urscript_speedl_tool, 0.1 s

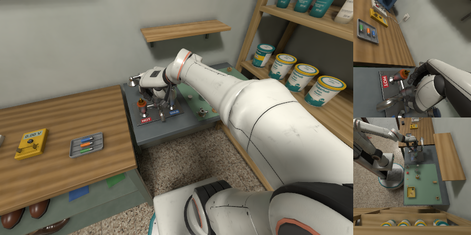R -98 447 511, 0 95 32, -88 -15 46, 40, tips 21 37 176, 34 96 178, 9 100 179, -14 57 93, -31 56 85. Base. Head -17 49. Camera 1416, 0 75 66, 100 0 0

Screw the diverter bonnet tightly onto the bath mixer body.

speedl(in_tool([-0.078, 0.053, 0.032, 0.00, 0.00, 0.00]), a=5)
rq_move(185)
set_thumb([-0.004, -0.008, 0.012])
set_index([0.000, 0.000, 0.000])
set_middle([0.000, 0.000, 0.000])
set_ring([0.000, 0.000, 0.000])
set_little([0.000, 0.000, 0.000])
set_base([0.000, 0.000, 0.00])
set_head([0.00, 0.00])
